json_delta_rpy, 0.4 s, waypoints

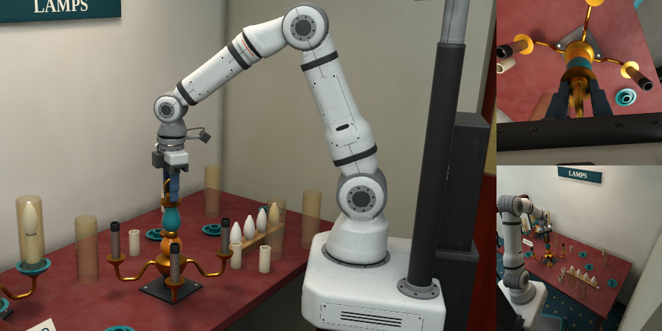R 527 -4 267, 0 0 -100, -64 77 0, 27. Camera 92 1384 809, 16 -94 -30, -98 -18 4

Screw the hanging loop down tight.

{"arm": {"position": {"x": -0.4, "y": 0.9, "z": -0.2}, "rotation": {"roll": 0.0, "pitch": 0.0, "yaw": -49.1}, "grip": 0.18}}
